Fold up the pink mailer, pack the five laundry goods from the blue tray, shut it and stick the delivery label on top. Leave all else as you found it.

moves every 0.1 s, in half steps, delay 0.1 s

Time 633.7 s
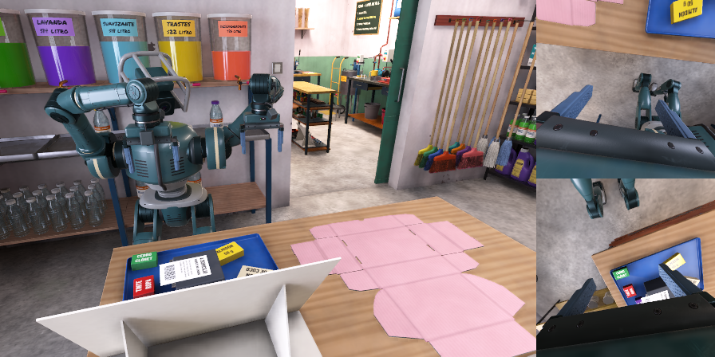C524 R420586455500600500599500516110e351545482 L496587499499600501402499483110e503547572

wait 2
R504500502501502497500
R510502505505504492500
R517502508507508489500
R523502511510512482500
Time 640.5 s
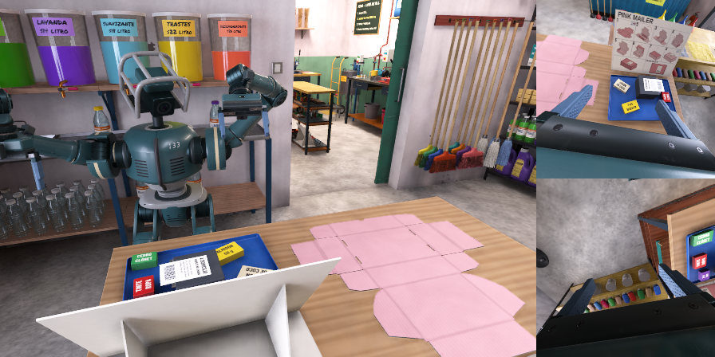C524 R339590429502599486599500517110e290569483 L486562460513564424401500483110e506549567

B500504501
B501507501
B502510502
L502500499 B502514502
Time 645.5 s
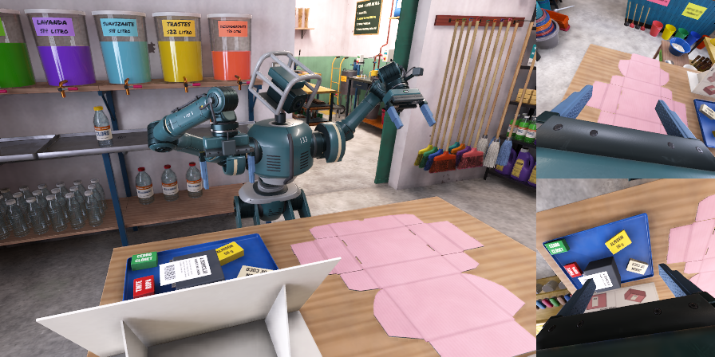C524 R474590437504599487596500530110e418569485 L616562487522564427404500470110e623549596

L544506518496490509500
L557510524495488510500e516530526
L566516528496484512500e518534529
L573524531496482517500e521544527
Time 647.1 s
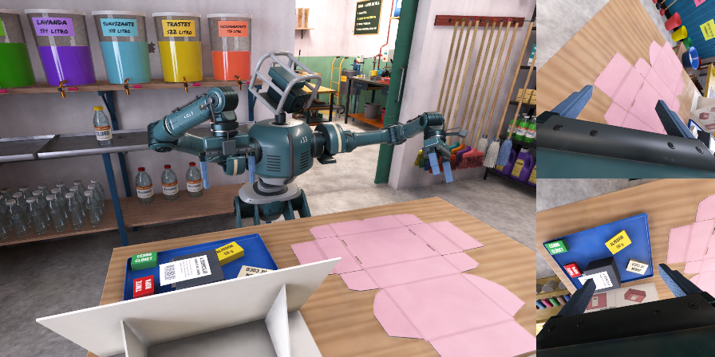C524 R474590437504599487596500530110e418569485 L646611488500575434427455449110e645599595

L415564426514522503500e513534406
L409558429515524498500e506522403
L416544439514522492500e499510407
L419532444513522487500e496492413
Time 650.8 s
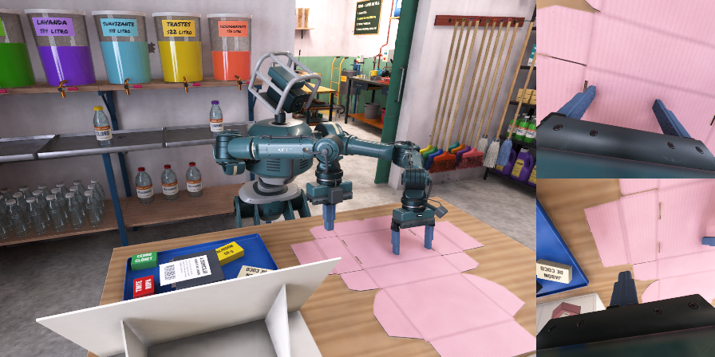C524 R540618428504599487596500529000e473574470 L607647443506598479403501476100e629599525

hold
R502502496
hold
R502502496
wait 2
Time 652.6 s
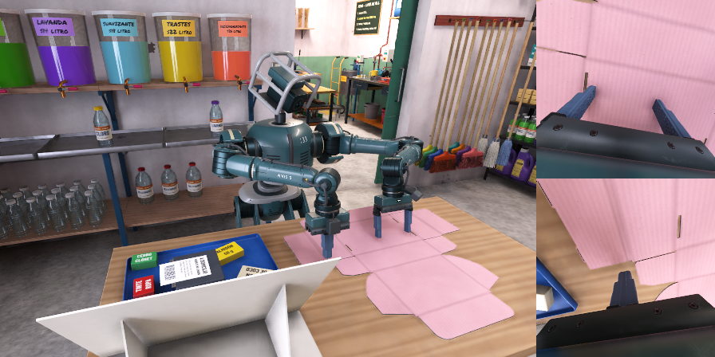C524 R540641428504599487596500528000e470584467 L601647466507597478404501472100e639598540

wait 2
L499518506
hold
R500500500 L499518506
R501500502
hold
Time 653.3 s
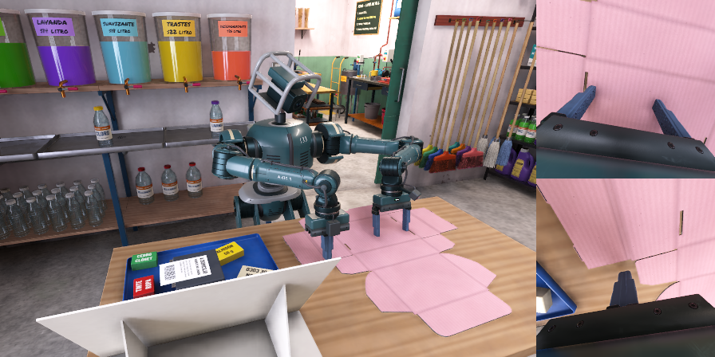C524 R540642428504599487596500528000e470584467 L601647467507597478404501472100e639598541

hold
hold
R497500499 L499518503
R496498500
R494496499 L495518515
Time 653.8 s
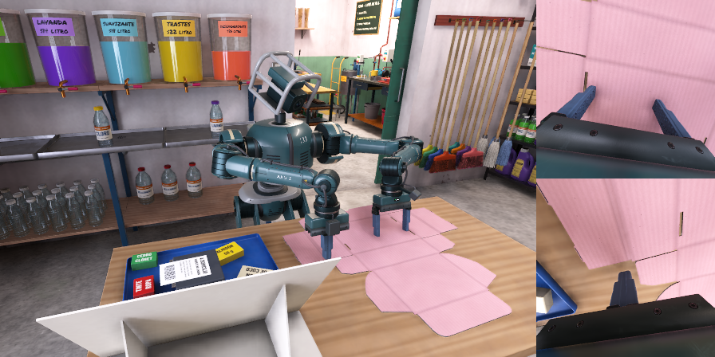C524 R540641428504599487596500528000e470584467 L601647467507597479404501472100e639598541

R494496499 L490518525
L491518524
L495518515
hold
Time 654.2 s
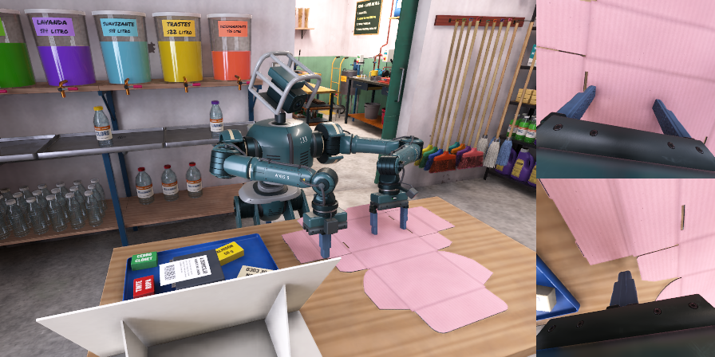C524 R539640428504599487596500528000e468584467 L599647469507597478404501472100e640598542

hold
R511524487500494500500
R518546472500490500500
R516546476501492502500
R508530490
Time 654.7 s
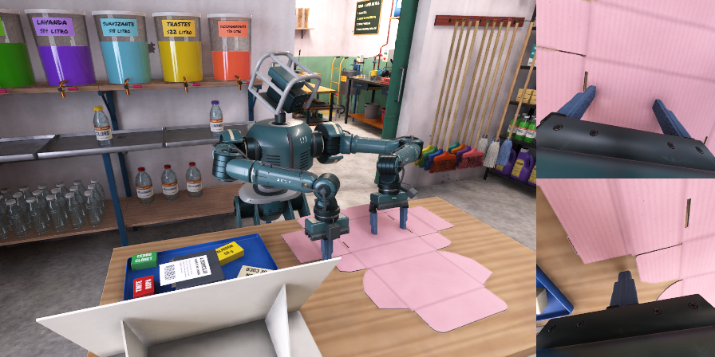C524 R541645425505599487595500532000e471587466 L599647469507597478404501472100e640598543

R502514499
L499518506
hold
hold
R514506508 L499520506
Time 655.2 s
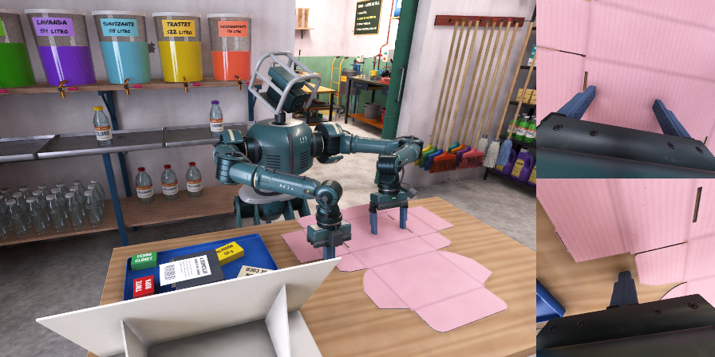C524 R541648424505599487594500533000e473589466 L599647470507597478404501472100e640598543

R527500514 L499522506
R528500516
R512494504499500498500
R512472504503498489500e493484500
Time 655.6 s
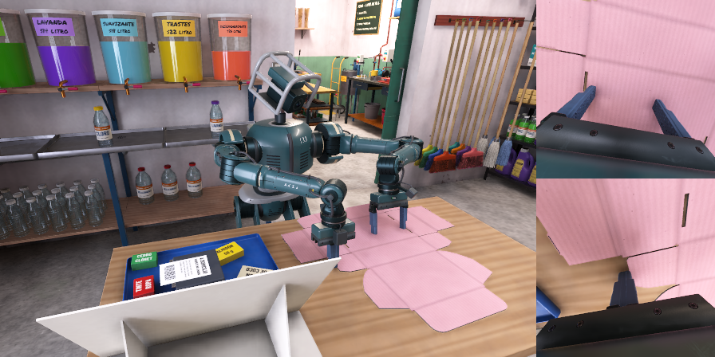C524 R544647426504599487594501533000e476589467 L599647470507597478404501472100e640598543

R521448508506498480500e479480501
R531446512510500470500e477488497
R539458514512500467500
R546474518513498464500
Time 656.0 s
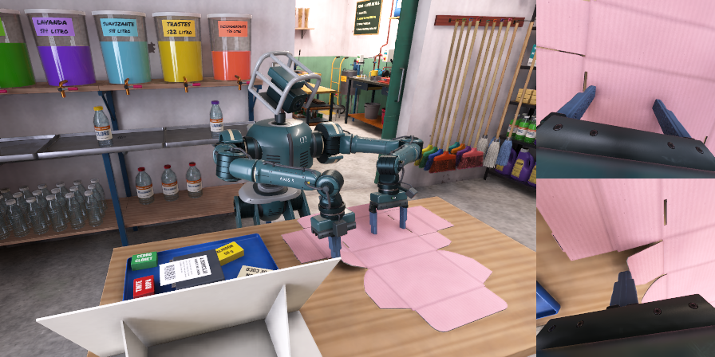C524 R547639427515598490594489533000e472586467 L599647470507597479404501472100e640598543

R556484522513498464500
R566488523512500467500
R577488526513500468500
R582506527510500475500e533522501
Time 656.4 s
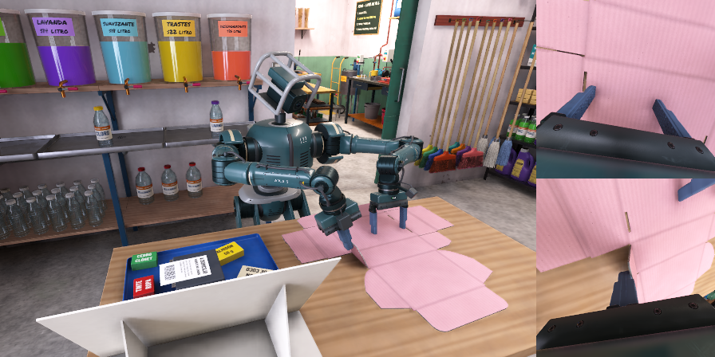C524 R558634431539592499588463531000e470590466 L599647470507597479404501471100e640598543

R578530525506500482500e542522503
R562550521
R542558512
R522540505
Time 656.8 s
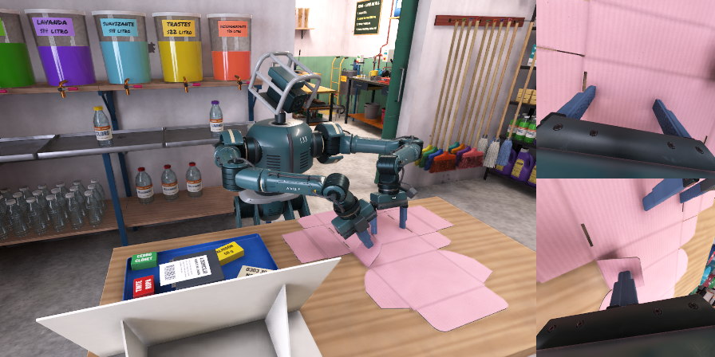C524 R573639436551586503582450529000e477595466 L599647470507597479404501471100e640598543

R503512501
R476466503500500504500
R450436510497500511500
R436442537494500518500
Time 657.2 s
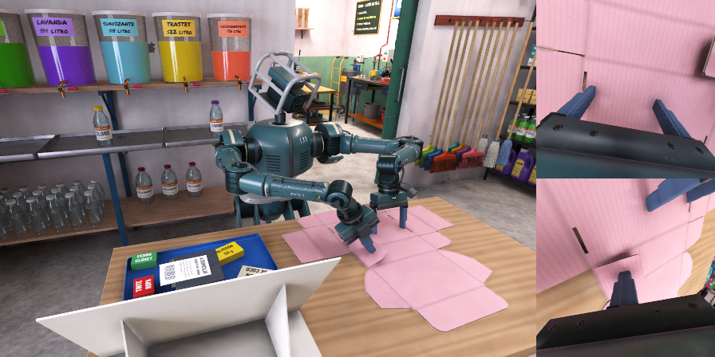C524 R574641438550587503582451529000e478596466 L599647470507598479404501471100e640598543

R432474565495500522500e442444501
R442498589496500524500e455452504
R458508603496498524500e476458507
R468512609496498524500
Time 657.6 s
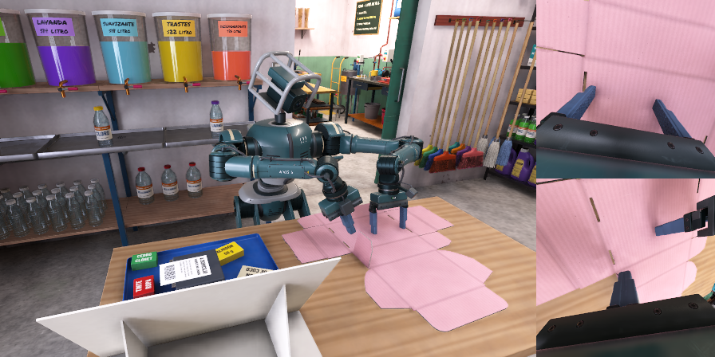C524 R561633450538592499588464531000e467585466 L599647470507598479404501471100e640598543

R472512611496502524500
R481516610497508523500
R491518611498512520500
R503518608499520517500e559462523
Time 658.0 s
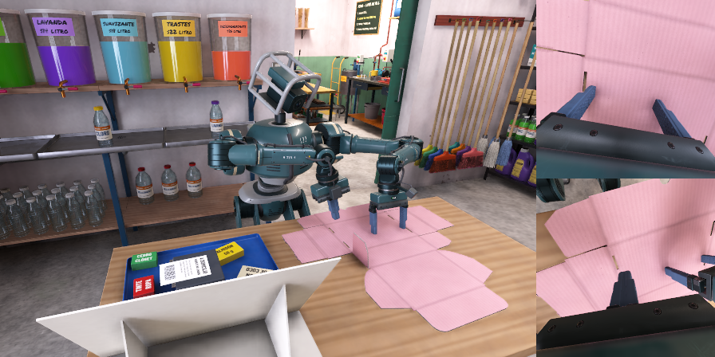C524 R555635473523597495593480530000e468577468 L599647470507597479404501471100e640598543

R513518609497526514500e573460531
R519520608496530512500e584466538
R519524603497532511500e586476541
R516532584495526508500
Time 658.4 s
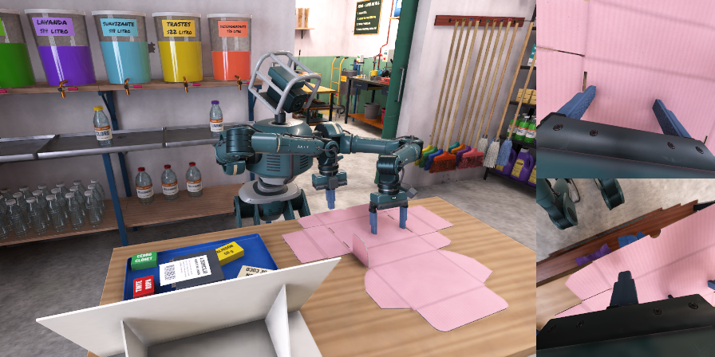C524 R556639496511599489599490514000e482570474 L599647470507598479404501471100e640598543

R512546561489518502500
R507558531485510498500
R504560510483504496500
R502540499491500496500
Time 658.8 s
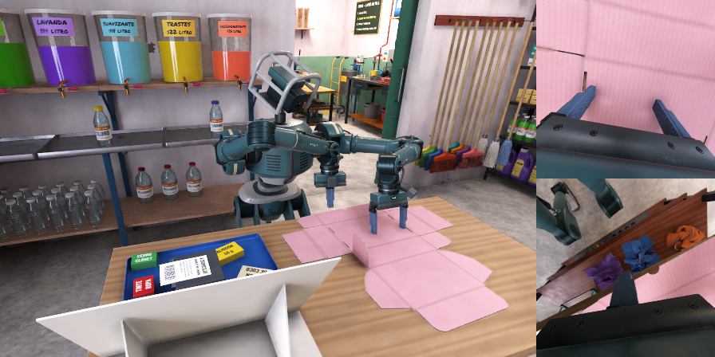C524 R559647510507598480600493500000e497568482 L599647470507598479404501471100e640598543

R502516499496500498500
hold
hold
R504500483
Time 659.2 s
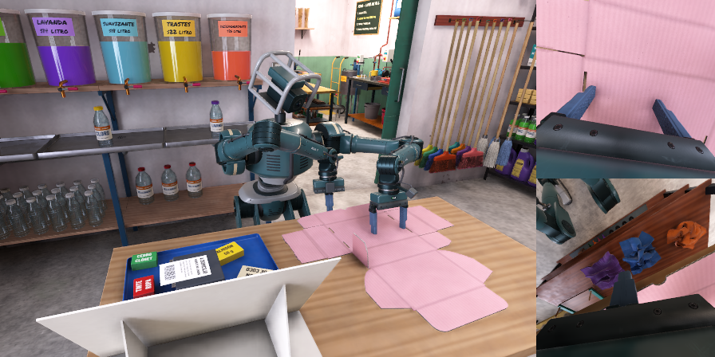C524 R559652510508596475600491500000e500568483 L599647470507598479404501471100e640598543

R510496470502498499500
R512474469503496498500
R509450476505492497500e468486489
R509440473509484492500e452486483
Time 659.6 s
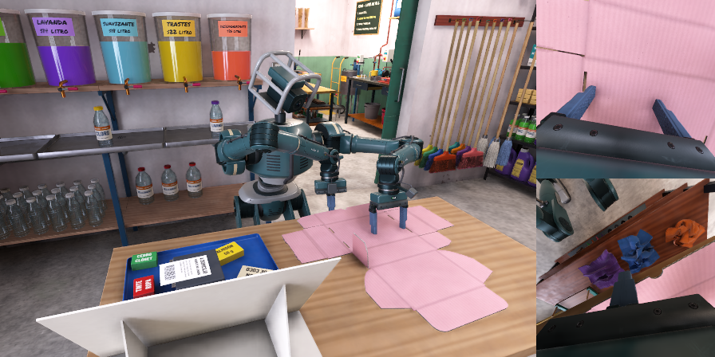C524 R560650507509597477600491501000e497569482 L599647470507598479404501471100e640598543

R513444468514478489500e443500472
R516452465516474483500e440512467
R518460461514476480500
R519468458513476476500
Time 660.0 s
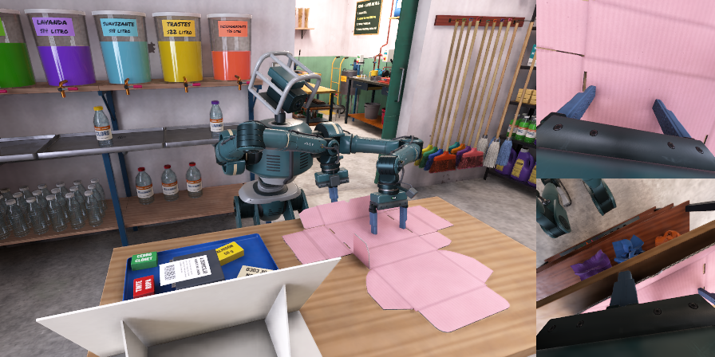C524 R561639502518598488598483514000e486568476 L599647470507597478404501471100e640598543

R520474452512478474500
R520478448512480474500
R518484449510482475500
R511492465507488484500
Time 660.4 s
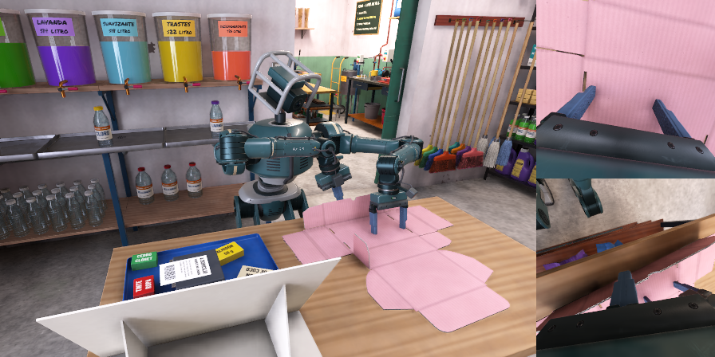C524 R565633494536593501590465527000e474576470 L599647470507597479404501471100e640598543

hold
hold
hold
R511500472503500489500
